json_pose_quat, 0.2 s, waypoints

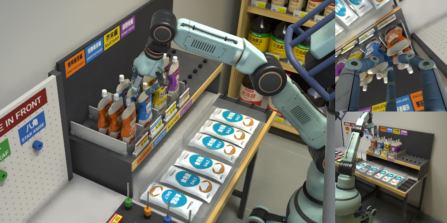R 561 231 400, 29 0 -96, 83 49 25, 35, tips 0 -26 147, 22 13 147, -22 13 146. Base. Camera -38 1279 1214, 34 -72 -60, -89 -46 4
{"arm": {"position": [0.561, 0.231, 0.400], "rotation": [0.128, 0.498, 0.855, 0.073], "gripper": 0.035, "thumb": [0.000, -0.026, 0.147], "index": [0.022, 0.013, 0.147], "middle": [-0.022, 0.013, 0.146]}, "base": [0.000, 0.000, 0.000]}

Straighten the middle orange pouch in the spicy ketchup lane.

{"arm": {"position": [0.563, 0.230, 0.399], "rotation": [0.127, 0.498, 0.855, 0.072], "thumb": [0.000, -0.026, 0.146], "middle": [-0.022, 0.013, 0.147]}, "base": [0.045, 0.011, 0.000]}
